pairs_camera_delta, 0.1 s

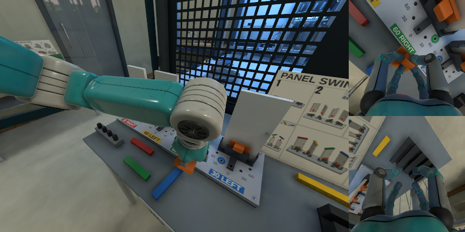R 411 116 108, 0 80 59, -60 47 -64, 36, tips 0 -24 123, 25 0 123, 0 25 123, -25 0 123. L 42 113 341, 3 57 82, 45 -74 50, 11, tips 0 16 122, 18 0 122, 0 -9 122, -17 0 122. Base. Head 25 37. Camera 375, 0 -80 -60

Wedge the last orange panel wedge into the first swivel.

R: position x=+0 y=+0 z=+0 grip=+1 thumb thumb_x=+0 thumb_y=+0 thumb_z=-1 index index_x=+0 index_y=+0 index_z=+1 ring ring_x=-1 ring_y=+0 ring_z=+0 | L: position x=-31 y=-35 z=+30 rotation rx=+12.6 ry=+1.0 rz=-5.5 grip=-11 thumb thumb_x=+0 thumb_y=-28 thumb_z=-20 index index_x=-38 index_y=+0 index_z=-33 middle middle_x=+0 middle_y=+36 middle_z=-35 ring ring_x=+40 ring_y=+0 ring_z=-35 | base forward=+0 left=+0 turn_left=+0.0
